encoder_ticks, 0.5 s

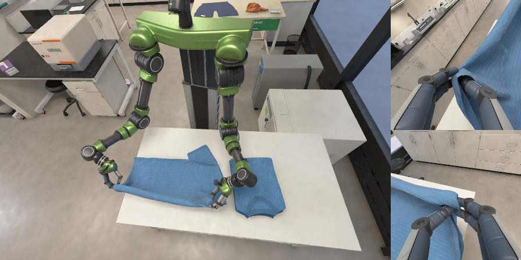R joints 21 27 76 65 -111 35, 682 -256 993, 59 48 -65, 60 -80 -4, 0, tips 0 -9 145, 12 5 146, -12 4 146. L joints 28 9 104 50 -111 2, 600 292 1003, 81 -37 -45, -58 -60 -55, 0, tips 0 4 145, 12 -4 147, -12 -3 147. Torso joints 664. Base. Camera 775 346 1960, -50 -25 -83, -34 94 -8
2290,2360,2915,2788,783,2446,0,0,-9,145,12,5,146,-12,4,146,2362,2152,3232,2616,786,2071,0,0,4,145,12,-4,147,-12,-3,147,664,0,0,2048

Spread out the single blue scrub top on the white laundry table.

2290,2364,2908,2787,785,2443,0,0,21,126,12,-19,133,-12,-19,133,2361,2155,3228,2614,788,2070,0,0,-26,125,12,22,132,-12,22,132,664,0,0,2048
